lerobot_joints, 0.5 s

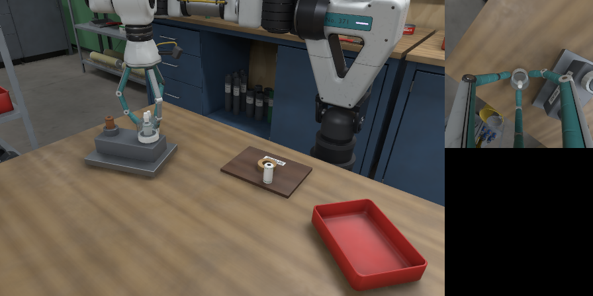R joints 99 76 -83 111 -87 98 -159, 452 -343 35, 0 0 -100, 97 24 0, 48, tips 0 -29 198, 28 16 199, -27 15 199. Torso joints 245. Camera 947 282 410, -68 -53 -51, -62 79 1
{"j1.pos": 99.5, "j2.pos": 76.3, "j3.pos": -83.0, "j4.pos": 111.4, "j5.pos": -86.7, "j6.pos": 98.1, "j7.pos": -158.7, "grip.pos": 27, "thumb_x.pos": 0.0, "thumb_y.pos": -28.7, "thumb_z.pos": 198.1, "index_x.pos": 27.5, "index_y.pos": 16.0, "index_z.pos": 199.3, "middle_x.pos": -26.6, "middle_y.pos": 14.9, "middle_z.pos": 199.1, "t1.pos": 244.6}

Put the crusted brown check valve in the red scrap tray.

{"j1.pos": 105.8, "j2.pos": 66.7, "j3.pos": -80.1, "j4.pos": 99.0, "j5.pos": -84.2, "j6.pos": 106.7, "j7.pos": -157.5, "grip.pos": 30, "thumb_x.pos": 0.0, "thumb_y.pos": -32.5, "thumb_z.pos": 199.3, "index_x.pos": 27.8, "index_y.pos": 16.1, "index_z.pos": 199.2, "middle_x.pos": -27.7, "middle_y.pos": 16.1, "middle_z.pos": 199.1, "t1.pos": 244.6}
